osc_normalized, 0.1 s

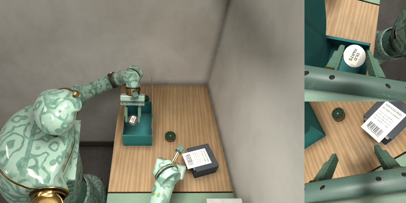R 584 -93 138, 26 53 -81, 89 -45 -1, 84. L 439 141 162, -10 -56 -82, -99 17 0, 48. Base. Camera 439 -481 986, 10 66 -75, 99 -14 1

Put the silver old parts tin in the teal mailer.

[0.000, 0.000, 0.000, 0.000, 0.000, 0.000, -0.53, -0.007, -0.010, -0.043, 0.005, -0.010, -0.002, 0.30, 0.000, 0.000, 0.000]
